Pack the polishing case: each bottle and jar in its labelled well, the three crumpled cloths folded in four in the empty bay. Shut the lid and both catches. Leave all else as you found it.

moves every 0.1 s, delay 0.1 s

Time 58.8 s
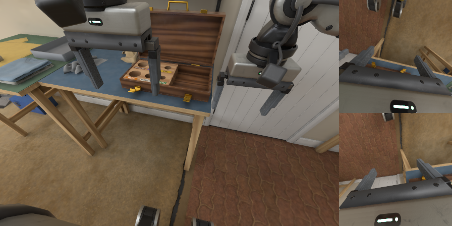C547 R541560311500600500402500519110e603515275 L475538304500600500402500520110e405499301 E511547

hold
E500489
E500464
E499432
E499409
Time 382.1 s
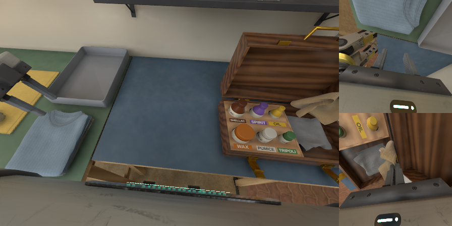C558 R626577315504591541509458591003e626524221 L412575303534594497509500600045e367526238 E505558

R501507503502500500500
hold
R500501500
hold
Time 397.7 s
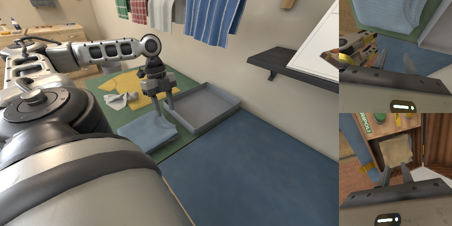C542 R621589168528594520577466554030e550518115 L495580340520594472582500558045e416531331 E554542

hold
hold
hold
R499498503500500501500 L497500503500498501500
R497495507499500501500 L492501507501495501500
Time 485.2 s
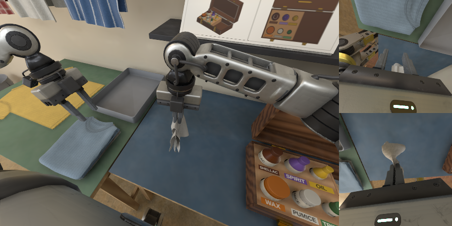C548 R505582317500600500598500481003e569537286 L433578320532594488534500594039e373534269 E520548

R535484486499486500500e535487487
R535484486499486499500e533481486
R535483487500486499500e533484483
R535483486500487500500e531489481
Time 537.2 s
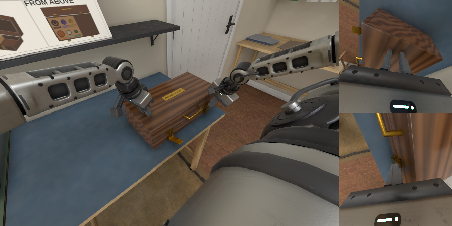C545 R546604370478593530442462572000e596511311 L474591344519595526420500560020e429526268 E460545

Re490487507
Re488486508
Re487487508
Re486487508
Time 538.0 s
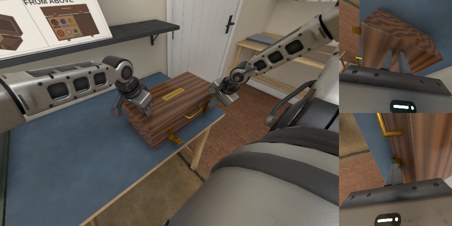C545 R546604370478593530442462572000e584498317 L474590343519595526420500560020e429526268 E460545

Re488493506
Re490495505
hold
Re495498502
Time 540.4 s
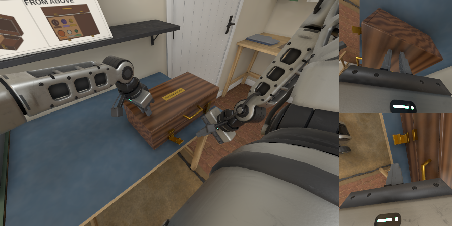C545 R524608328452584526445448565000e575495324 L474591343519595526420500560020e430526268 E460545

R476513487499498502500e498528515
R476514488498498502500e498530513
R477514490498498503500e498530511
R481512494e498525509
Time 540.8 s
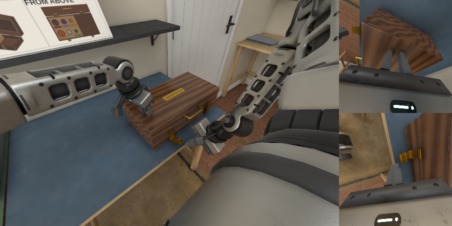C545 R514613321449583523445447565000e573507331 L474591343519595526420500560020e430526268 E460545

R485509500
R490506504499500501500
R494504505
R497502504
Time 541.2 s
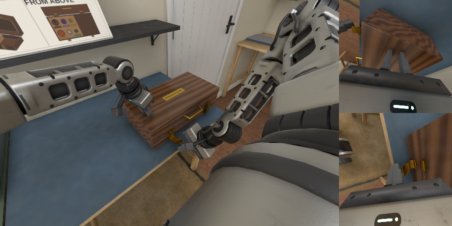C545 R507617319447582522445447565000e572515334 L474591343519595526420500560020e430526268 E460545

hold
R499501503
hold
hold
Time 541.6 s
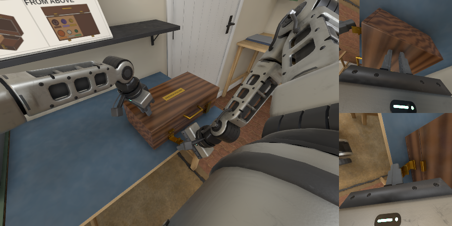C545 R506617320446582522445447565000e571515334 L474591343519595526420500560020e430526268 E460545

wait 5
R501500503
R502499505499500499500
R502499505498500498500
R502499506
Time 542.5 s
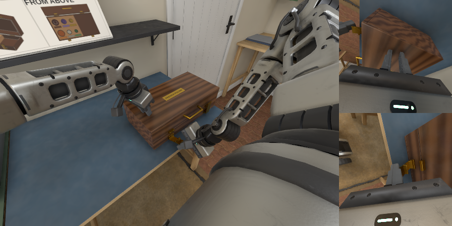C545 R507617321447582521445447565000e571514334 L474591343519595526420500560020e430526268 E460545

R503498506499501499500
R502497506499501499500
R500496505499501499500
R500496504
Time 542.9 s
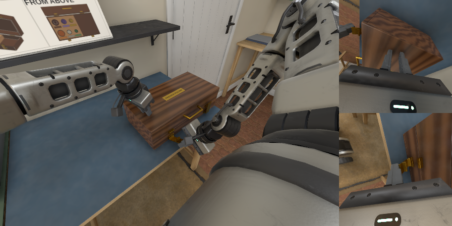C545 R508615322448583521445449566000e570510333 L474591343519595526420500560020e430526268 E460545

R500497503
R499497503
R499496504
R498496504
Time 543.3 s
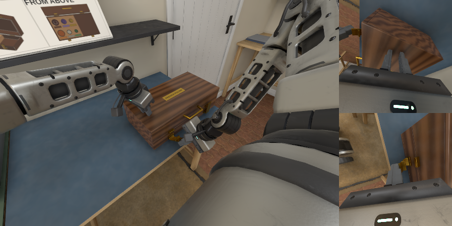C545 R508613323449583521445450567000e569507333 L474591343519595526420500560020e430526268 E460545

R498496504
R498496503
R498497503
R498497504499500499500
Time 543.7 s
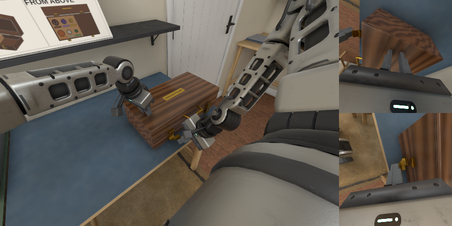C545 R507611324449583521445450566000e568504332 L474591343519595526420500560020e430526268 E460545

R498496505
R498496505
R498498504499500499500
R497498504498500499500
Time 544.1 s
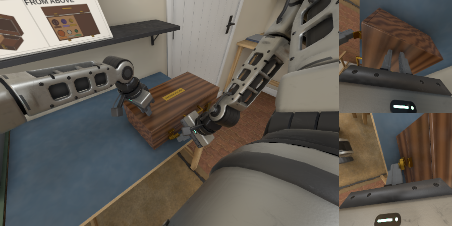C545 R506608325450584520444451567000e567501331 L474591343519595526420500560020e430526268 E460545

R497498505498500499500
R497498505498500499500
R497498505498500499500
R497498506498500499500
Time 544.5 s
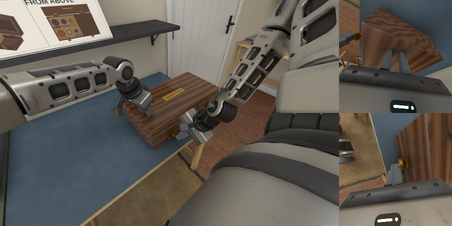C545 R505607326451585518443453568000e564497331 L474591343519595526420500560020e430526268 E460545

R497499506498500499500
R497499506499500499500
R497499505499500499500
R498500504499500499500
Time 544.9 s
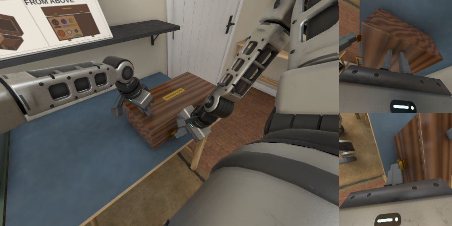C545 R504606327452586516443456569000e561494330 L474591343519595526420500560020e430526268 E460545

hold
hold
hold
R499501503
R498500505
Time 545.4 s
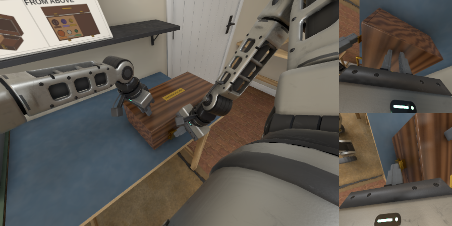C545 R503605328453587516442456569000e560493330 L474591343519595526420500560020e430526268 E460545

R497499506
R497499506
R497500505
R498501505
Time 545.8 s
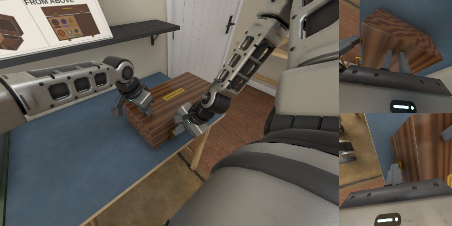C545 R502604329453587516442457569000e559492330 L474591343519595526420500560020e430526268 E460545

R498502505
R497502505
R497502506
R497502506
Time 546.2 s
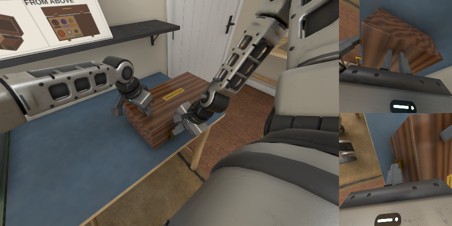C545 R502604329454587515442457569000e558492330 L474591344519595526420500560020e430526268 E460545

R496502507
R496502508
R495502508
R495502509
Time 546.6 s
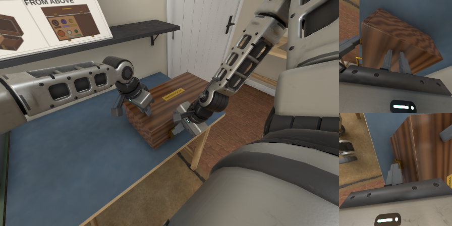C545 R502604330454587515442458570000e558492330 L474591344519595526420500560020e430526268 E460545

R495502509
R494502510
R493502510
R493502511
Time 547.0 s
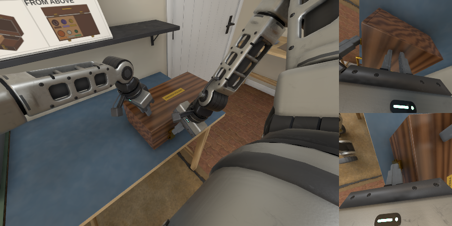C545 R501604330454588514442458570000e557491330 L474591344519595526420500560020e430526268 E460545

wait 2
L502520501
R493502512
R492502512
hold
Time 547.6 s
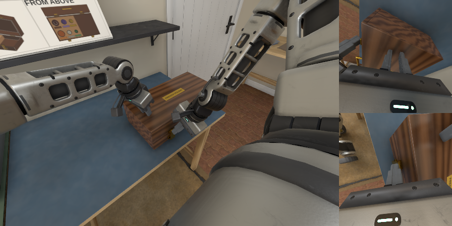C545 R501604330454588514442459570000e556491330 L474591344519595526420500560020e429526268 E460545

R492503512
R492503512
R492503512
R491503513
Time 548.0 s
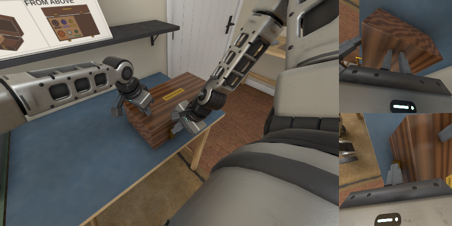C545 R501604331454588514442459570000e556491330 L474591344519595526420499560020e429526268 E460545

hold
R491503514
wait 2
R493503511
R496503507
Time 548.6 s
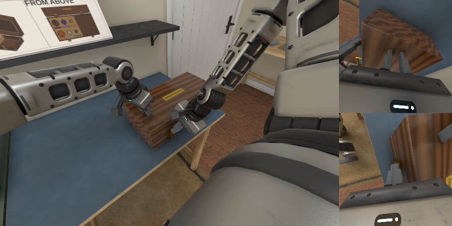C545 R501604331455588513441459570000e555491331 L474591344519595526420499560020e429526268 E460545

R499503503
R503503499
R507503494 L501520501
R510503490
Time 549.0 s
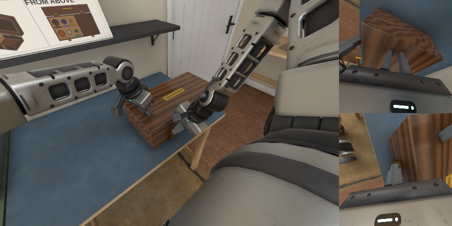C545 R502604330453587516442457569000e558492330 L475591343519595526420500560020e430526268 E460545

R509503490
R506502494
R503502498
hold
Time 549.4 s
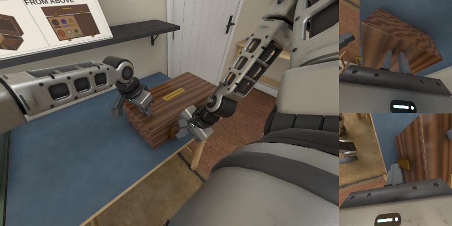C545 R506605325453587516442456569000e562493329 L474591343519595526420500560020e430526268 E460545

hold
hold
R503501502 L501517501
R508500502499500500510 L501514501
R515499502499500500507 L500508500
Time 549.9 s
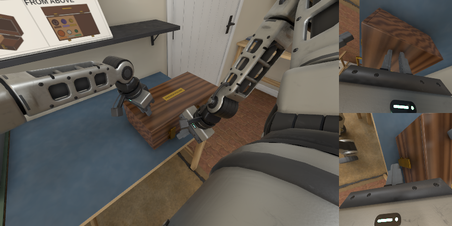C545 R506605325453587516442456569000e563493329 L474591343519595526420500560020e430526268 E460545

R521498502 L500502500
R524497501499500500503 L499495499499501501500
R525497500499500500508 L498487498499501500503
R526497501499500499500 L497482495
